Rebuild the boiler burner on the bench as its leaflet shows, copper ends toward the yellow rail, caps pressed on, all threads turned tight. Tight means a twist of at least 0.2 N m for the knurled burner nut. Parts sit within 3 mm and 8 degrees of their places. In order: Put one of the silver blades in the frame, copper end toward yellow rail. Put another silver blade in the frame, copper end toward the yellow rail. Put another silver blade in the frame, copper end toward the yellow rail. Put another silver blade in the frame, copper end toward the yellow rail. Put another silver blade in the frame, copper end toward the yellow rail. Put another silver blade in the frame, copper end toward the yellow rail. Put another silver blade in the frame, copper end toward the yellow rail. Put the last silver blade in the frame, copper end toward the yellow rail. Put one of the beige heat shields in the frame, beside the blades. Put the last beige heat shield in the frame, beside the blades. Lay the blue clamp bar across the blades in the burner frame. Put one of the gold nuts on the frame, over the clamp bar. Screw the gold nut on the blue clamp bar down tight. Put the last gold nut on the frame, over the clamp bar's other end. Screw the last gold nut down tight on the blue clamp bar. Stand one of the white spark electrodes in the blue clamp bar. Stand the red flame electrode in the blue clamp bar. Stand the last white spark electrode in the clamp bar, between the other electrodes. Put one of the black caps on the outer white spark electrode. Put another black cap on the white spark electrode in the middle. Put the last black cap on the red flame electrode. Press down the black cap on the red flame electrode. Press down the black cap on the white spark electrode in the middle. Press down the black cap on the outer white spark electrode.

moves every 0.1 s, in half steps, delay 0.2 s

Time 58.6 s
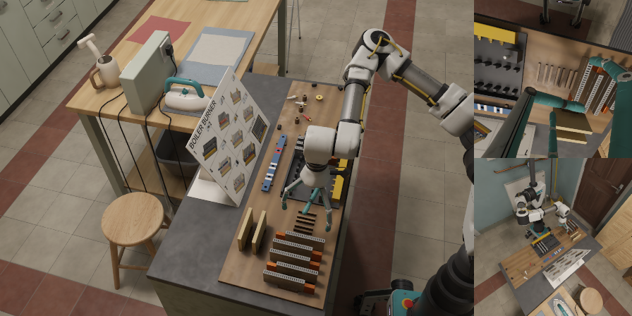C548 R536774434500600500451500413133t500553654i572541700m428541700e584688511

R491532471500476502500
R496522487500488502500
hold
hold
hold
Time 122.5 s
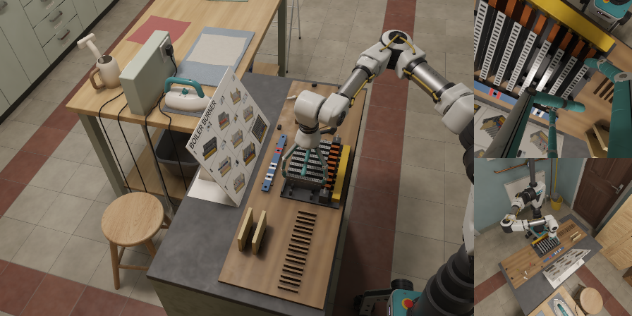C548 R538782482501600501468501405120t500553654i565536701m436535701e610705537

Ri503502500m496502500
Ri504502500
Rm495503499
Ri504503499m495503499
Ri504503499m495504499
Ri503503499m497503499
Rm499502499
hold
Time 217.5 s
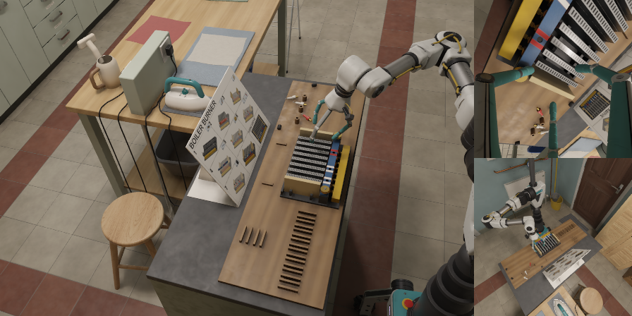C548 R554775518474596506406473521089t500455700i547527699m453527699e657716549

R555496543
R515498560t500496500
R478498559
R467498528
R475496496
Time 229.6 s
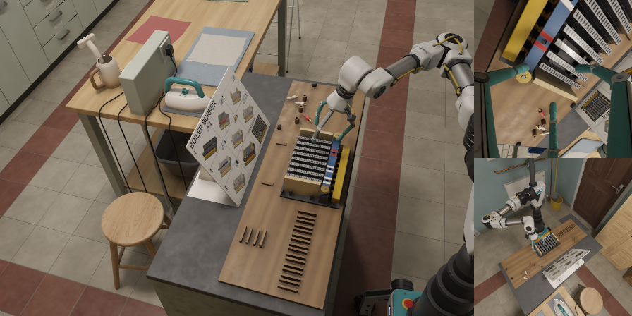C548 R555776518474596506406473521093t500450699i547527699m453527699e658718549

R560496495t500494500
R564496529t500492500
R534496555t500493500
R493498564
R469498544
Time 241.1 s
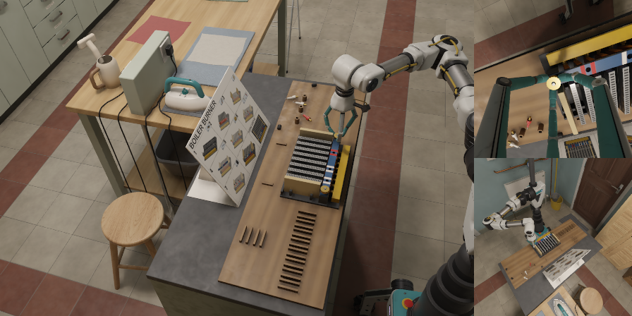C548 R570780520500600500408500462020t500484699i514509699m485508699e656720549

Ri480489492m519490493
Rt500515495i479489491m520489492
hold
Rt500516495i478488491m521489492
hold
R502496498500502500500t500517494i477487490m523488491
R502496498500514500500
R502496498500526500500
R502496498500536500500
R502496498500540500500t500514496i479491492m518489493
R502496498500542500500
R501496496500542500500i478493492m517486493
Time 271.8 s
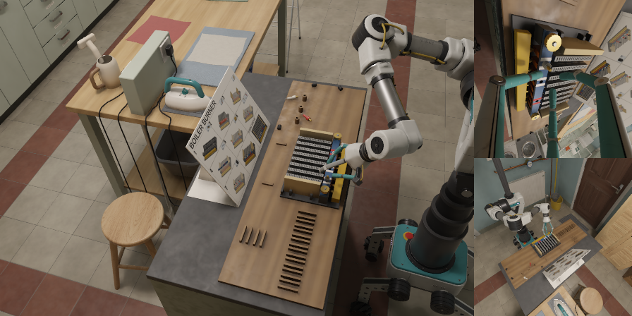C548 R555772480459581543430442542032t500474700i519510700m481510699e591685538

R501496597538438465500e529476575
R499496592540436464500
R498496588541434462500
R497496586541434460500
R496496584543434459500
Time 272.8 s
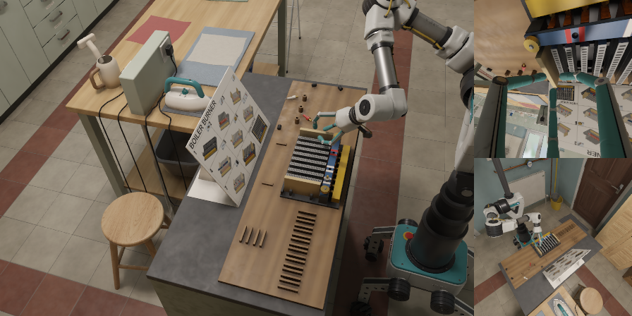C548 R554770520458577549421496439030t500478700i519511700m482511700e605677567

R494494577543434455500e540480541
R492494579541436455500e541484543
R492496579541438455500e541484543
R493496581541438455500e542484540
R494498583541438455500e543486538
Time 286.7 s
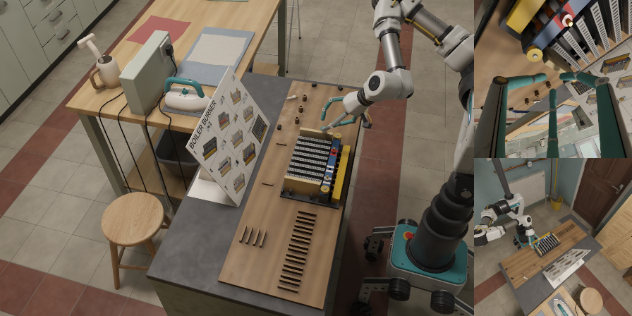C548 R560771526451582531413450495029t500479699i519510699m481511699e615694591

R499498526509486497500e510658528
R498496529513476495500e522656520
R494498536519466493500e533654516
R491500546523458492500e547634519
R490498555528448490500e558596526
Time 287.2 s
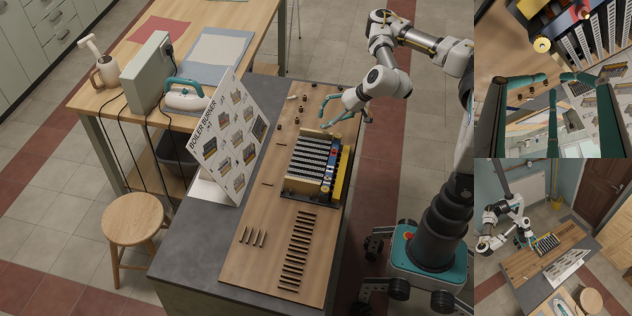C548 R559771530450582529413454481030t500478699i519510699m481511699e616723597

R486496562534436488500e574542546
R484496567540426488500e588494560
R481494571543422489500e597466567
R481494571543422489500
R482496568543422489500
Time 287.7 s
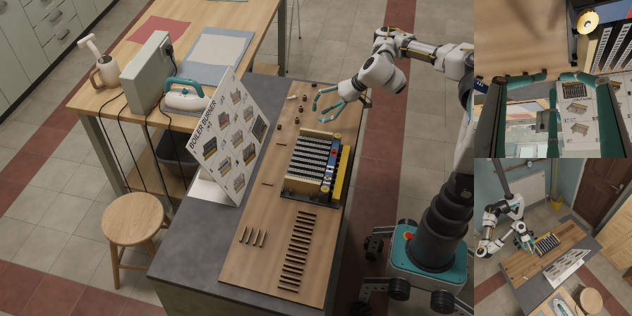C548 R555771544446581524430472435030t500478699i519510699m481511699e633738607

R479496567545422490500
R481494566546422492500e590482538
R481494564546422492500
R481494566547422494500
R479494567547422496500
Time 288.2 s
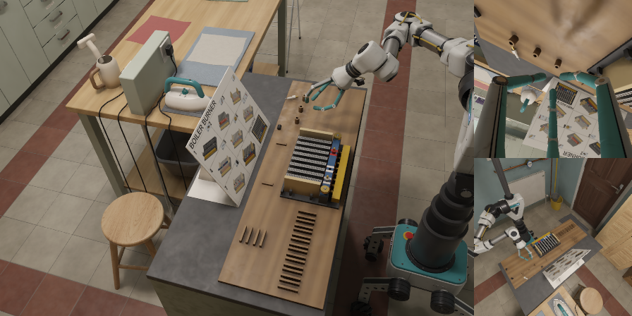C548 R550770558440579517478504403030t500478699i519510699m481511699e651733616

R479494567548424498500
R479494565551424499500
R479496565551426499500
R479496567551426501500
R480496569550428503500
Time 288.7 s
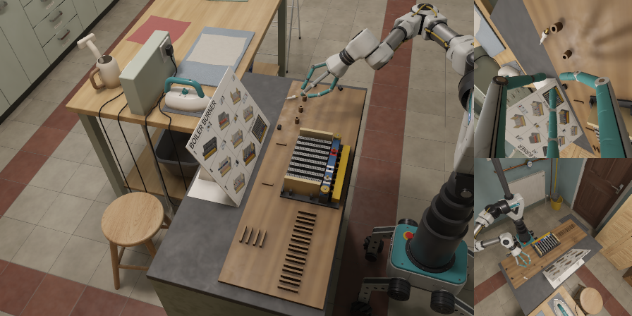C548 R545769573436576509533538413030t500478699i519510699m481511699e665729620

R479498571550430503500
R480504573551432505500
R480520569549434506500
R483542559547438506500
R489560540541446507500
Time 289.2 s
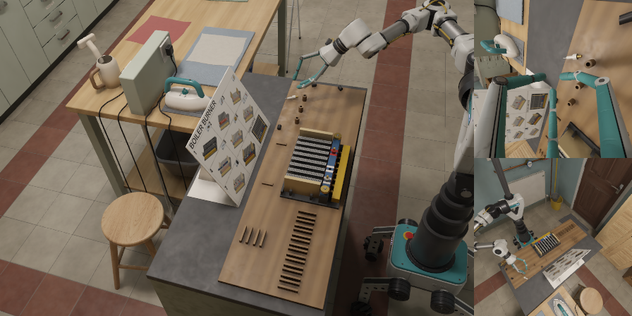C548 R540770588432573502567563460030t500478699i519510699m481511699e675726621

R495570521536454506500e519510500
R500566506525468506500
R503556501
R501538497505494502500
hold
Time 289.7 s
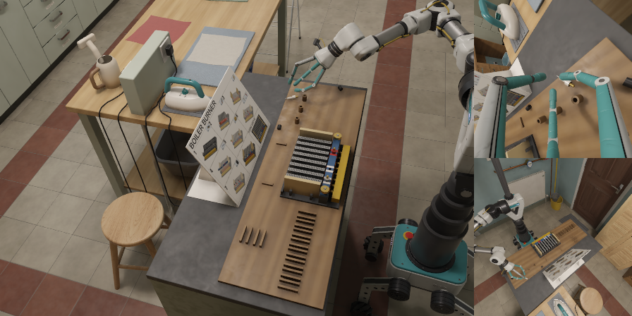C548 R538783595429571496571571502030t500478699i519510699m481511699e678729621

hold
hold
hold
hold
R501512496502502499500
R500526494
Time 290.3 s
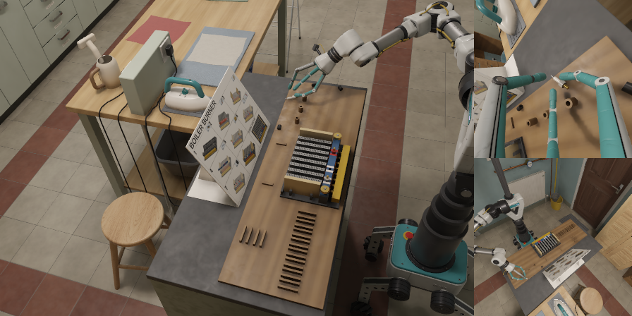C548 R538786595429570496570571504030t500478699i519510699m481511699e678730621

R500538494502504499500
R500536494500506500500
R501524496
R501512496
hold
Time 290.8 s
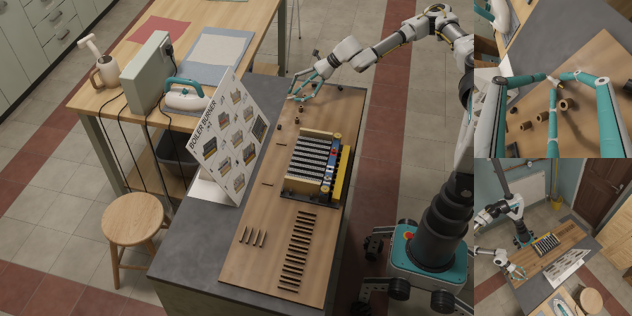C548 R538793594429571499571571502030t500478699i519510699m481511699e677732620

hold
hold
hold
Rt500502500i499500500m502500500
Rt500508500i494497500m507497500
Rt500511500i491495500m510495500
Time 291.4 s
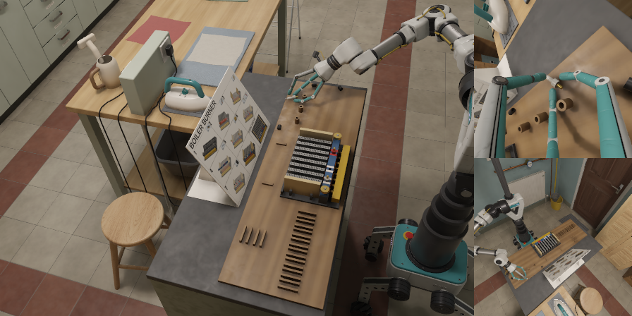C548 R538794594429571499571571502029t500479699i519510699m482510699e677733620

Rt500510500i491495500
Rt500502499i496498499m504498499
Rt500503497i492496496m508496496
Rt500505497i490495495m511495495
Rt500505498
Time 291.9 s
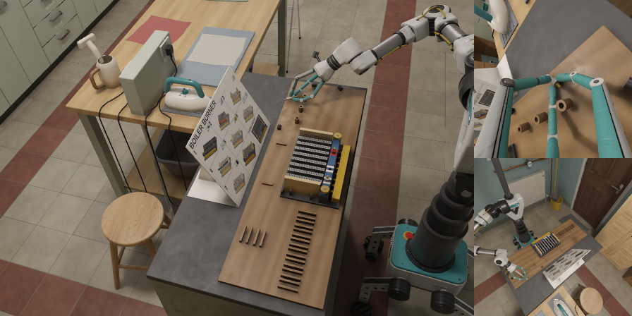C548 R538794594429571499571571502012t500489698i513506699m488505699e676733620

Ri490497497
Rt500503499
R501494497
R501482497
R501462497
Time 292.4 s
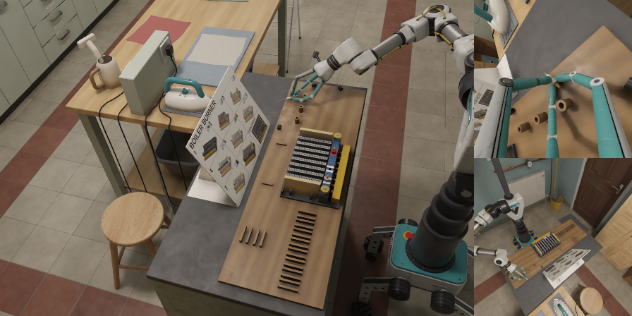C548 R538794594429571499571571502010t500491697i512505698m488505699e677733620

R501436497496506499500
R501414497489514498500
R502398495478528497500m511497496
R502390489471540496500
R505394473462550495500
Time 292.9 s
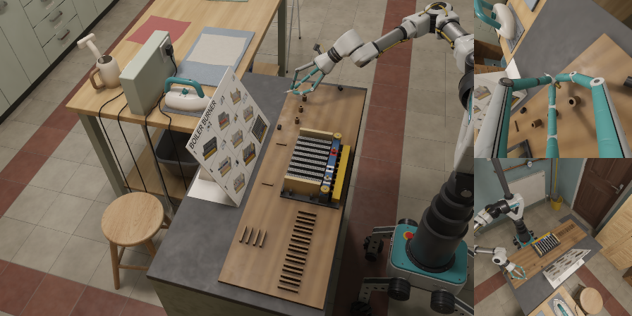C548 R538783594430571499571570496010t500491697i512505698m488505699e677730620

R508406452458554496500i489498496e468474499
R513434429456560497500
R516460414456562497500
R517482405454564497500
R515492405453566500500i490497497
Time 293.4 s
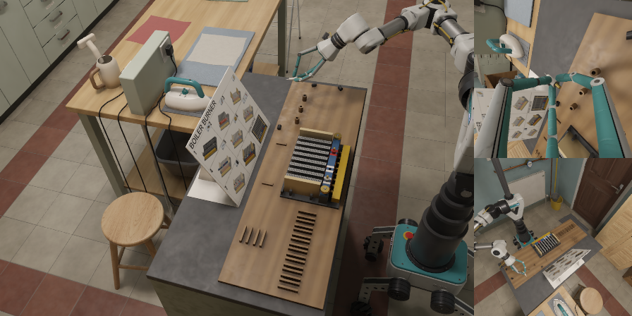C548 R540764585433574506560559445010t500491697i512505698m488505699e669725620

R515496407453568500500
R515498407454570502500
R516496409453572504500m511498496
R516498409453572504500
R517496411453572506500e419514470
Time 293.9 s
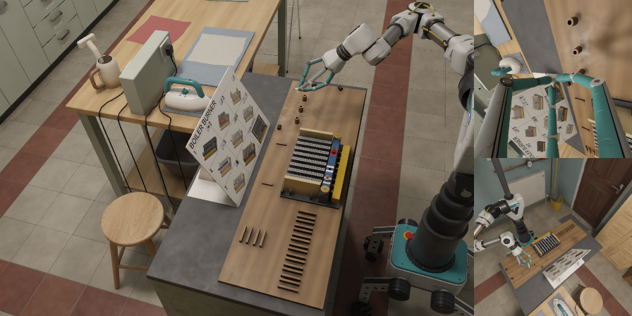C548 R543763565437576512521532408010t500491697i512505698m488505699e654728617

R517498411455572506500m511497496
R516498414456574507500
R516498414457574509500
R516498414457576511500i489498496e411508447
R515496412457576511500t500502499e415474448
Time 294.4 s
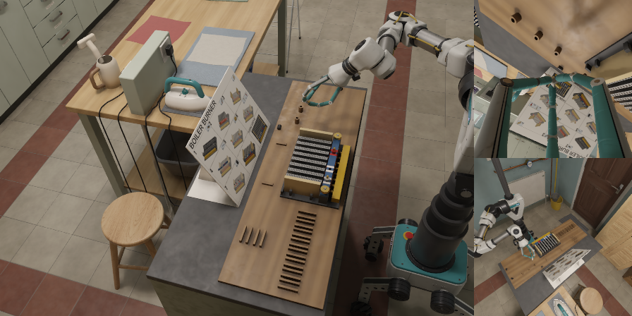C548 R547763548441579519468499405010t500491697i512505698m488505698e634732608

R515496412460576512500e420442450
R515496412460574512500e426424448
R517498411460574514500t500502500i489497497e430416442
R517498411461574516500m512498496e435410436
R516498409464574517500e436408428
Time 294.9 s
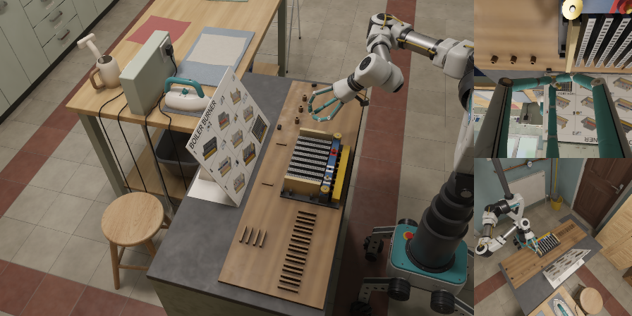C548 R550763530447580526425470441010t500491697i512506698m488505698e615721596

R517498407464574517500e441402419
R517498405464574519500e448394408
R519496404466572519500
R519496400467570520500e464388390
R520500397469568520500e474382382
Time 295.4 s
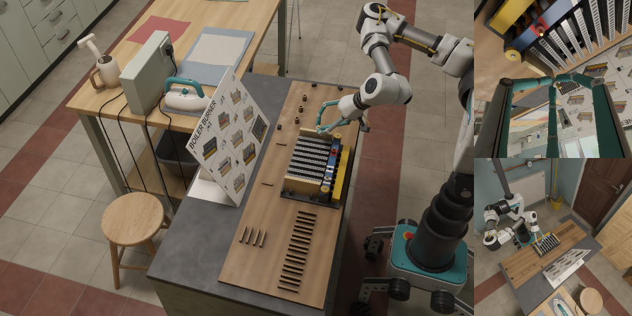C548 R554763510452581533414450497010t500491697i512506698m489506698e601700576

R518498398473564520500e482386373
R521502394474560518500e483422376
R519512404478550516500i488498496e486446386
R515524418482542515500e484476404
R510534445489528510500e484502438
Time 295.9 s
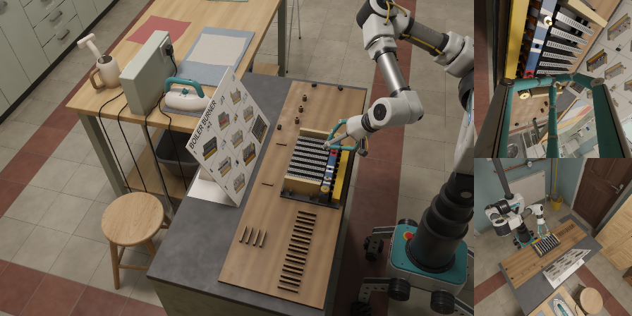C548 R558764489457582539431443545010t500491697i512506698m489506698e596680549

R506536470e485518469
R502526489496506501500e491516493
hold
R503502497498500501500
hold
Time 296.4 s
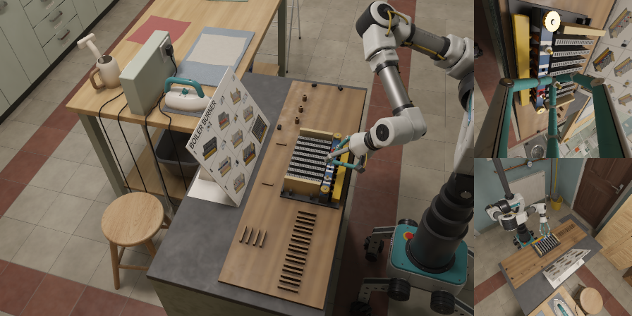C548 R559771482459582540441442556010t500491697i512506698m488506698e593681540

hold
R502500499
R504502501496500508500
R507508502492500513500
R505510502492500513500
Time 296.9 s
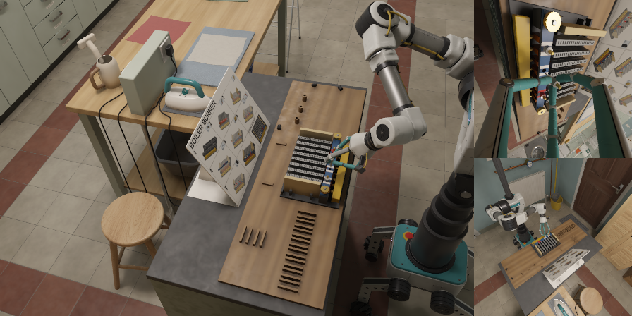C548 R559771482458582539441442557010t500491697i512506698m488506698e593681540

R503512501495500508500
R501512497
R501514496
R501514497m512498496
R501512497
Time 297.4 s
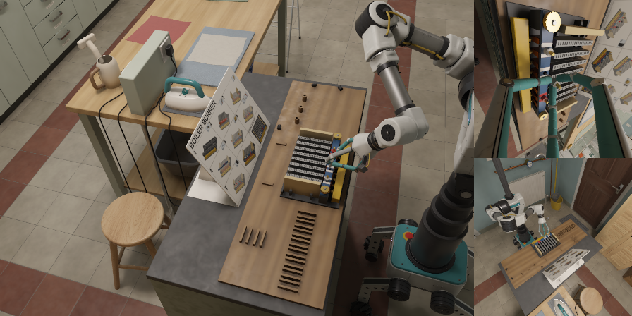C548 R559774483453580536445441559010t500491697i512506698m488506698e593682542

R501510497
R501508497
R501506497i488497496
R501504497
R501506497
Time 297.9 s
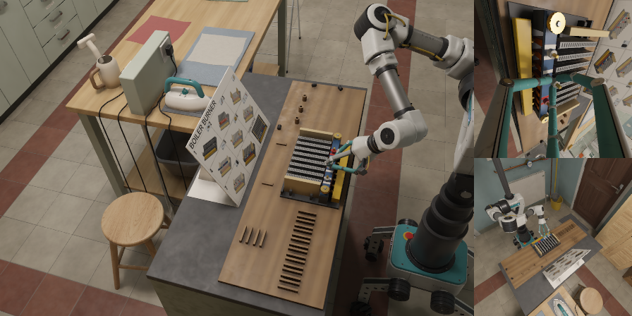C548 R559776483453580536445441559010t500491697i512506698m489506698e593684542

R501508497
R501510497
R501512497
R501512497
R501512497
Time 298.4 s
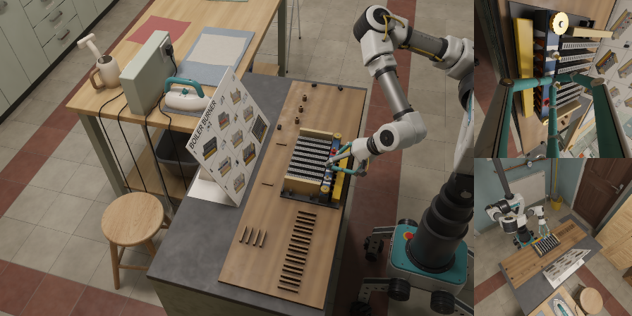C548 R559778483453580536445441559010t500491697i512506698m489506698e592685541

R501512497
R501510497
R501510497
R501508497
R501498497t500499501m513497496
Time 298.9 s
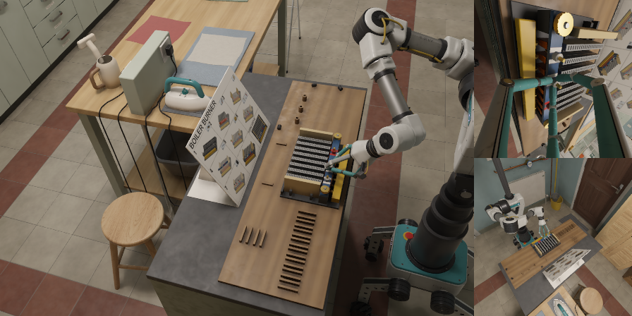C548 R559781483452580536445441559010t500493697i512506698m488506699e591687541

hold
hold
hold
hold
hold
Rt500499500i488498496m512497496
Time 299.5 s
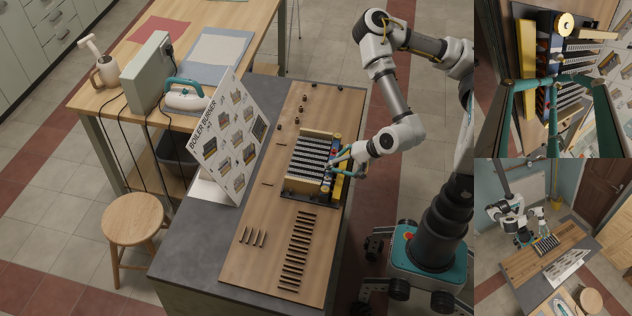C548 R559780483453580536445441559010t500493697i512507698m488507699e591687541

Ri495499498m505499498
Rt500499500i501500500m500501500
Rm499501500
Rt500498500i501501500m499501500
Rt500497501i501501500m498501500
Rt500494501i503502500m497502500
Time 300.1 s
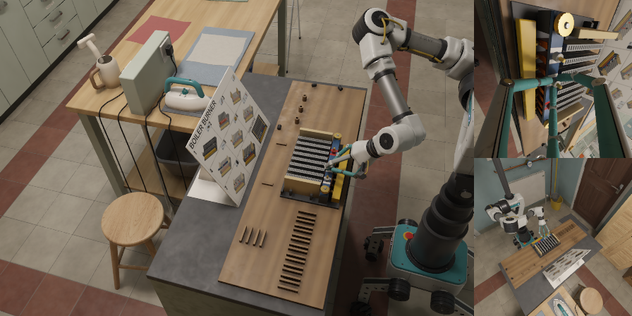C548 R559781483453580536445441559013t500492697i514507699m487508699e591687541

Rt500489502i504503500m496502500
Rt500485503i503502501
Rt500484504i501501501
R501502497t500483504
Rt500482504
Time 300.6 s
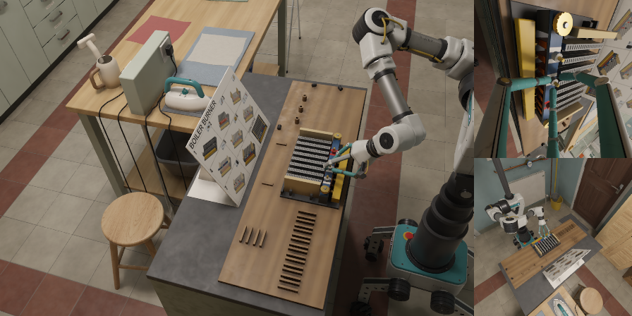C548 R559780483452580536445441559022t500489697i518510699m483510699e591686541

Rt500480505
Rt500480505
Rt500479505
Rt500478505
Rt500477505
R504504494t500474505i501501500m499501500
R505492496t500473505
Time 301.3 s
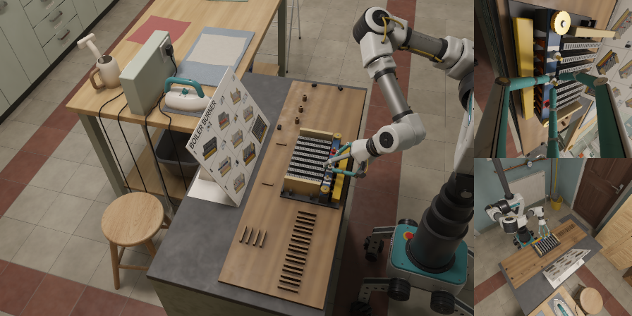C548 R559779483452580536445441559024t500485698i518510700m482510699e592686541

R501478502501498497500
R488462519506494494500t500488502
R474450539514486486500t500514498
R463460562523476477500t500518497
R456476573529466468500t500514498
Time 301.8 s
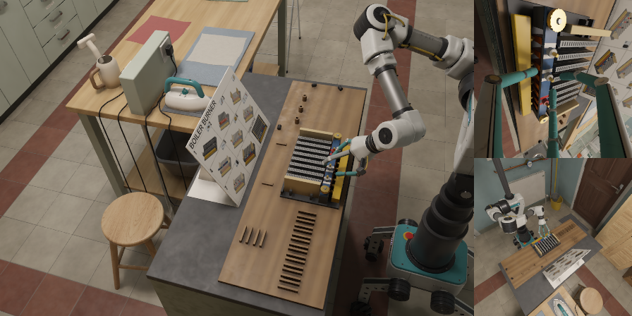C548 R558774486454581537441441555040t500464702i519511700m481511699e593683545

R450488580535460462500t500508499
R452494579538456457500
R453494576538454452500
R456494571535452449500
R455494569534452447500e504500511
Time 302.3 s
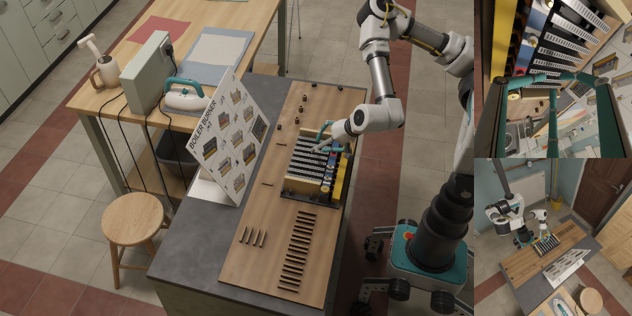C548 R548771503465582545414453520030t500479700i519511700m481511699e597681553

R456496567532450446500e501500504
R455494565531450444500e497504499
R455494565528448441500
R455494565525450440500
R455494565523450439500
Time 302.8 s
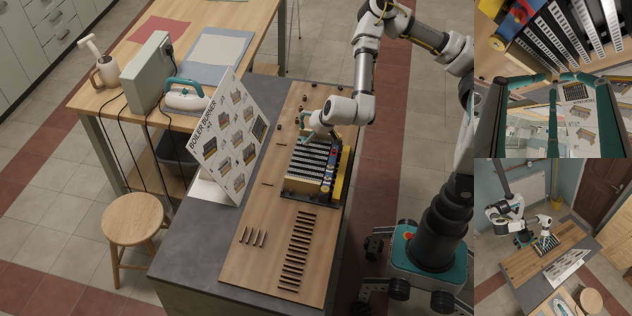C548 R539770519481582554403491479030t500479700i519511700m481511699e597682555

R455494565520450438500
R453494564518450438500
R452496566516452437500
R450498569514454438500
R449504570511454436500
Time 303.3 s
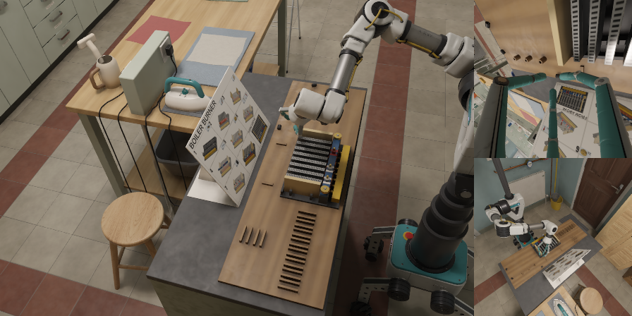C548 R530769534497579562423538448030t500479700i519511700m481511699e594687553

R450514569507456438500
R456536561506460440500e473560461
R466556546504464447500e472566457
R478568527503470456500
R487570511501478468500
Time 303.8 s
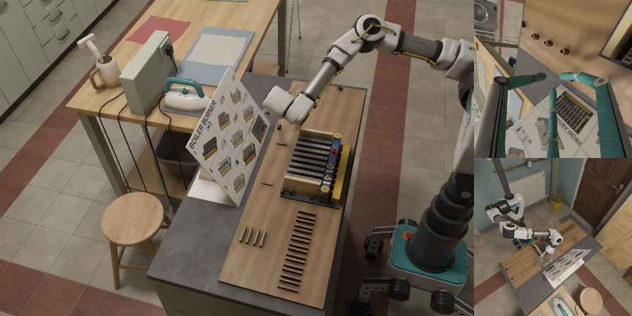C548 R521775549513573567467567433030t500479700i519511700m481511699e589698546

R494560502
R499544498502494493500
R501524497
hold
hold
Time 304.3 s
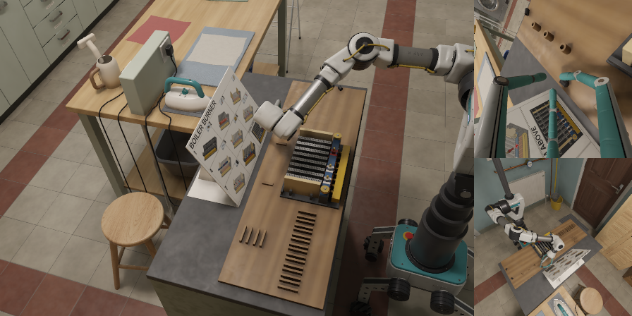C548 R519786551517570569484571432030t500479700i519511700m481511699e586708541

hold
R503512497
R503524497498500501500
R503536497
R501534497
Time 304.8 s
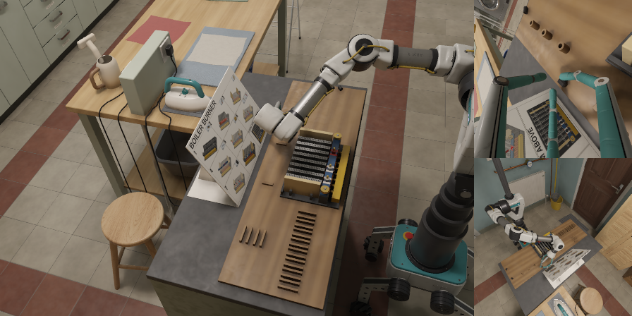C548 R519789550516570569484571431030t500479700i519511700m481511699e586710541

R504524499500498500500
hold
hold
hold
Rm500500501
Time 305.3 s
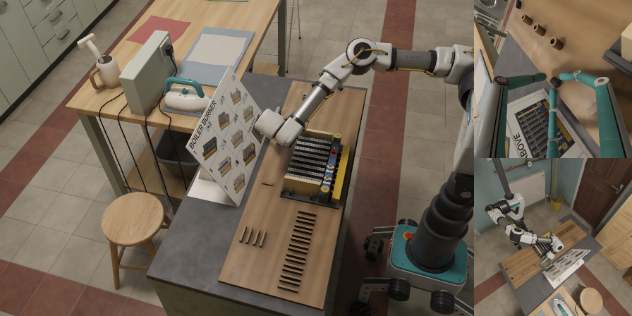C548 R520794550516571569484571431029t500479700i518510699m481511699e586712542

hold
Rt500507499i496498500m504498500
Rt500512500i491495500m509496500
Rt500503499i497499499m503499499
R501498497t500505498i492496497m509495497
Rt500507496i488494495m512493495
Rm512493496
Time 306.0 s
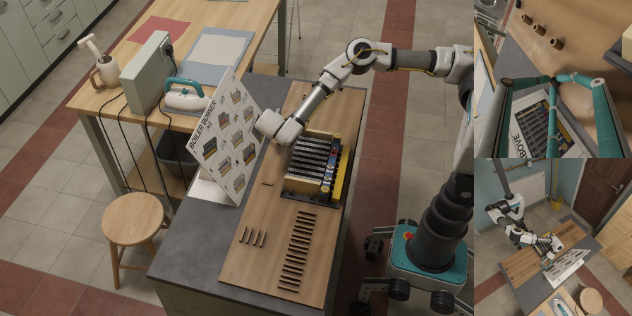C548 R520794550516571569484571431016t500486699i513507699m487507699e586712542

Rt500505499
Rm512496497
hold
Rm512497496
hold
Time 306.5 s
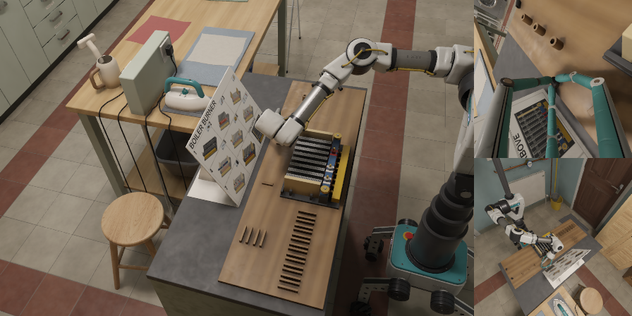C548 R519794550516571569484571431010t500491697i512505698m488504699e586712542

Ri489497497
R501488497m512497496
R501474497e500484494
R501450497499502504500i488497496
R504424499500504511500
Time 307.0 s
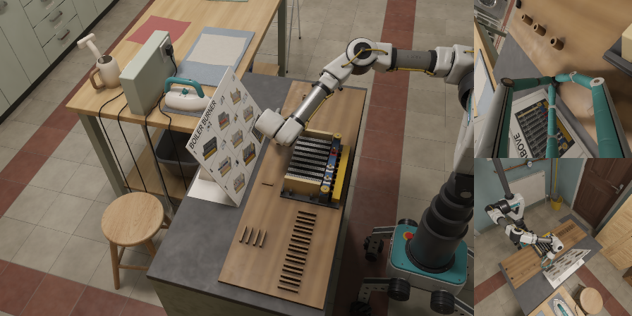C548 R519793550516571569484570431010t500492697i512505698m488505699e586711542

R509406490497510522500
R518396474496518536500
R530408449494524547500
R541436426490530555500i487498496e532426535
R549464412488532560500m513497496
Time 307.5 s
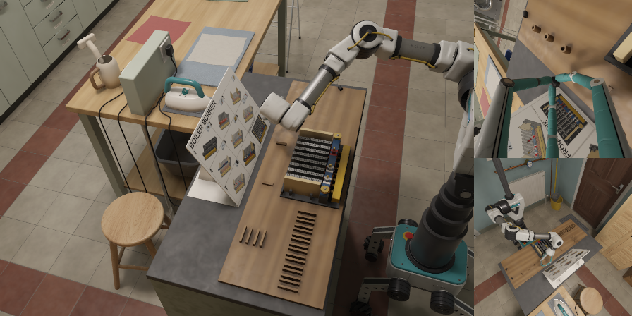C548 R521775547508575566465564432010t500492697i512505698m488505699e590697549

R552484407484536561500t500502499
R552492407480538562500
R550496410474540563500
R549496412471540561500
R550498414469542560500e515480518
